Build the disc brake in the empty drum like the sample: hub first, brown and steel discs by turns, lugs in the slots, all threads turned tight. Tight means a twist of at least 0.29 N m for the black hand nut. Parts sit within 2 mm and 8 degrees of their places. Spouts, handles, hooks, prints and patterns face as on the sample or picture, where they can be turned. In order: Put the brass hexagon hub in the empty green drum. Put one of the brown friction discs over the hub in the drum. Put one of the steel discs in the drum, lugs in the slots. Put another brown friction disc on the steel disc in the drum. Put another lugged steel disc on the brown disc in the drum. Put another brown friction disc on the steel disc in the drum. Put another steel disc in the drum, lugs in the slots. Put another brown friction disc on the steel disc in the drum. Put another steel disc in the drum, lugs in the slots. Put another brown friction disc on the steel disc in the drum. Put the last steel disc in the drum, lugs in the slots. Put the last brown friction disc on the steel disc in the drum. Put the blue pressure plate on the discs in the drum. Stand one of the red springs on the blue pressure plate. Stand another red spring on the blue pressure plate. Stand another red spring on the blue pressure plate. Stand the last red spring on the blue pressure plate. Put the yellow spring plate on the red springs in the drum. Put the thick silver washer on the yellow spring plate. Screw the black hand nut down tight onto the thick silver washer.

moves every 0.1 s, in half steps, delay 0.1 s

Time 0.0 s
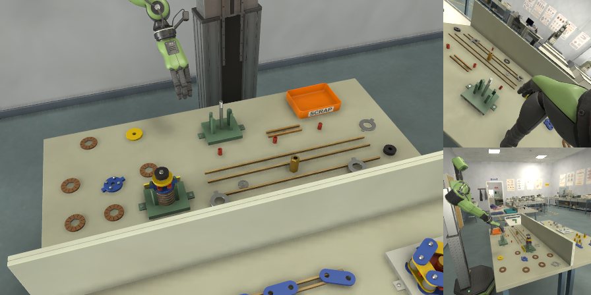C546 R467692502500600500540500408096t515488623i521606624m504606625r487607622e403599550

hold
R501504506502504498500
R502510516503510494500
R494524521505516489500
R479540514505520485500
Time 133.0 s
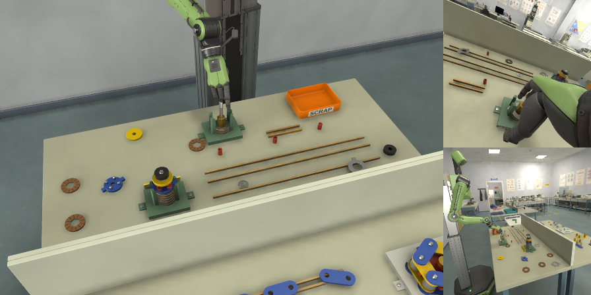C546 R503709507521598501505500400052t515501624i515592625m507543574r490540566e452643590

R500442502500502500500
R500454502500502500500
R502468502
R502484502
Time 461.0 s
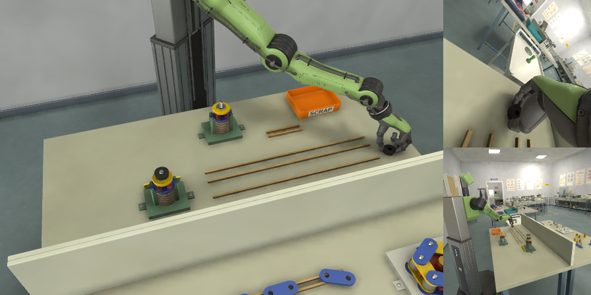C546 R630733470499597476600500495031t515522625i524567626m506569625r490542556e541672510

R495450490
R477446468500508500500t501512498
R456450442500516502500i499494499
R440452425500520502500
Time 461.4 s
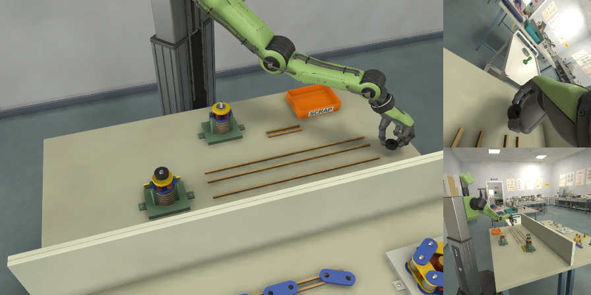C546 R628724467498597476600500494032t515522624i524567625m507570625r490543555e539674510

R432456424498522504500
R427454429498522502500
R423452435498522502500
R420450440498522502500
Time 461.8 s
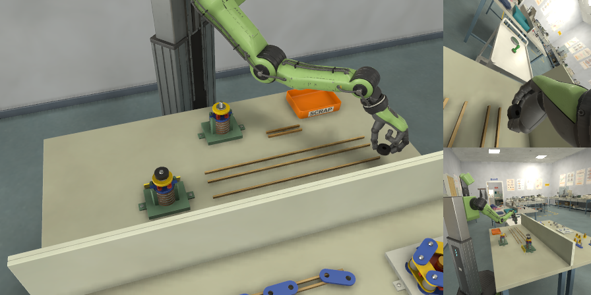C546 R615715453493597476598502479032t515522625i524567626m507570625r490543555e532678504

R418448444496522502500t501514497i499493498m499493498
R415446450496522502500t502516497
R412444458496522502500i499492498m500492498
R410442467496522502500t502516496
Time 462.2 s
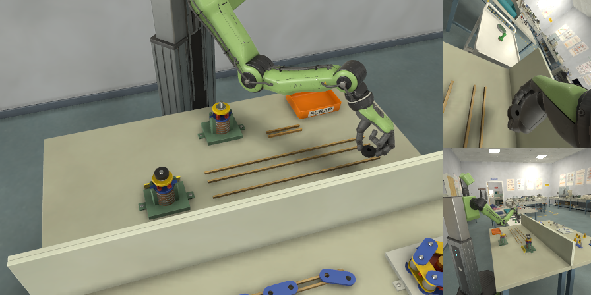C546 R598704442488596475593502464031t515522625i524566625m506569625r490543555e523682497

R409442475494522503500t501516496
R414446482494520503500
R422452488494518503500
R441462494496514500500
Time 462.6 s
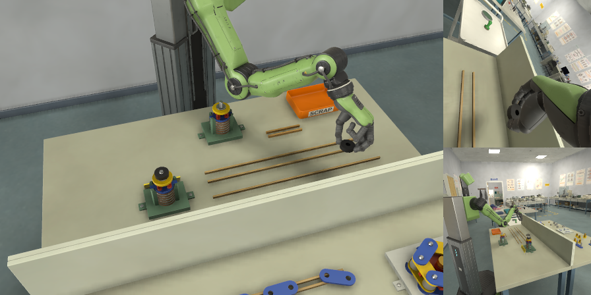C546 R580693436484595474587501450031t516522625i524567625m507569625r490543555e514684492

R458476498498510500500
R478488500t501514497i499493498m499493497
R492496499500502502500t500511498i499494499m499494498
hold
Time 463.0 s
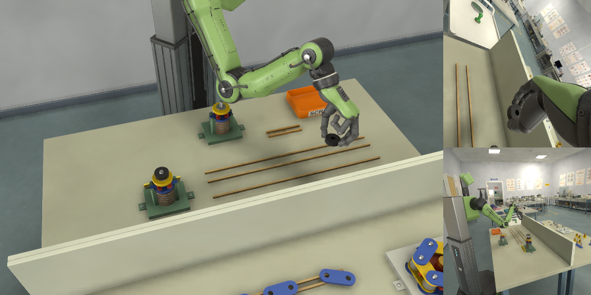C546 R571687436482594473582500443031t516522625i524567625m507569625r490543555e508685489

hold
R500498500
R500494500
R500484500e500486500
